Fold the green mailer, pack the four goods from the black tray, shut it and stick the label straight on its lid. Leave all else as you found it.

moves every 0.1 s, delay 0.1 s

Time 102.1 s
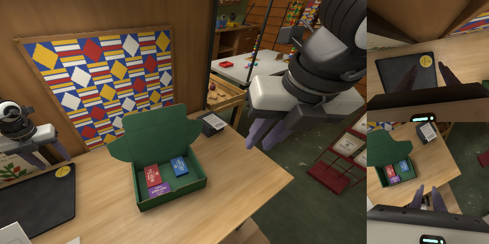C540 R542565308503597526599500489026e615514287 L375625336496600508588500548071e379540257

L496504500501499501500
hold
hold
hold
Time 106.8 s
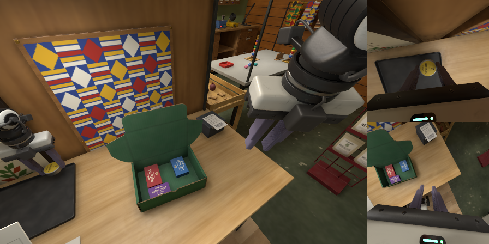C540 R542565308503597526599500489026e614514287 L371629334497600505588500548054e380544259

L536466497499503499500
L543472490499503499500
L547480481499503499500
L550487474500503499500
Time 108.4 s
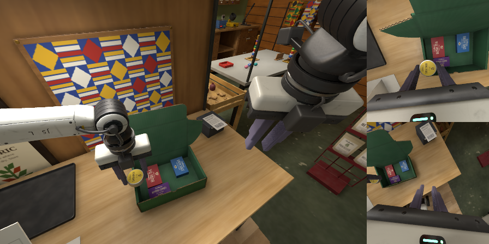C540 R542565308503597526599500489026e614514287 L464615315497600504593501536054e398532276

L558507514
L554508515
L549509514
L542508513
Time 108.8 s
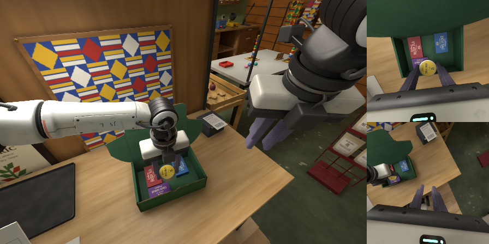C540 R542564308503597526599500489026e614514287 L489618321497600504593501536054e421534287

L535507512501501499500
L523505509
L512503505
L505502502
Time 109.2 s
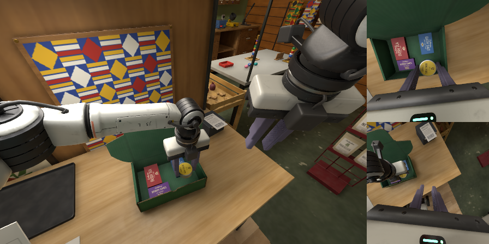C540 R542565308503597526599500489026e614514287 L502620325498600505593501536054e437538289

L501501501
hold
hold
hold
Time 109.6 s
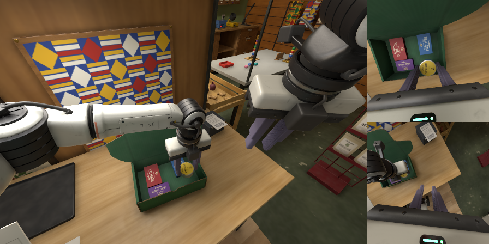C540 R542565308503597526599500489026e614514287 L503621326498600505593500535054e438539289

hold
L499515500
L499531500
L499537501
L499534501
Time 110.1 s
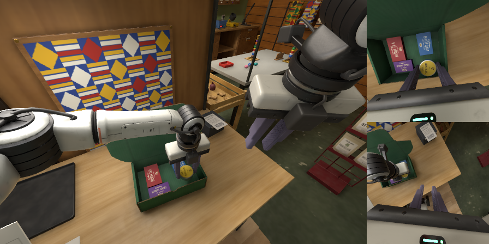C540 R542565308503597526599500489026e614514287 L502627326498600505593500536054e439542289

L500529500
L500524500
L500516501
L500507501500500500510
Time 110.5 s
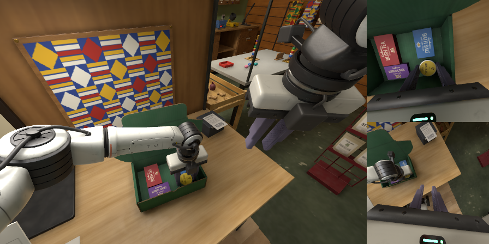C540 R542565308503597526599500489026e614514287 L502641326498600505593500535054e441550289

L499502500500500500509
hold
hold
hold
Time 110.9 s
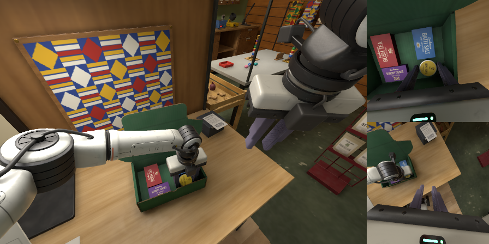C540 R542565308503597526599500489026e614514287 L502643326498600505594500535064e441551288

hold
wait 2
R508502515499503500507 L501479500
R517505530499506501509 L501458500
R520507535499508501500 L501450499500497500500
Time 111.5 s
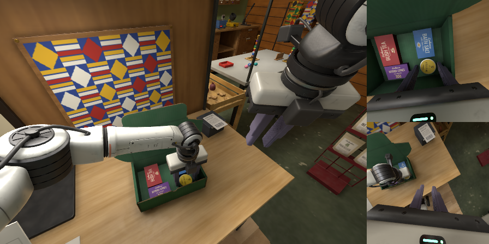C540 R545565312503597525599500486026e615515287 L502636326498600505594500535063e441549289

R516507535499509501500 L501451495499494500492
R509508537498511502500 L498453494499489499500
R503509539498512502500e490499511 L495457493499482498484
R498510540498514501500 L489460495498477498500
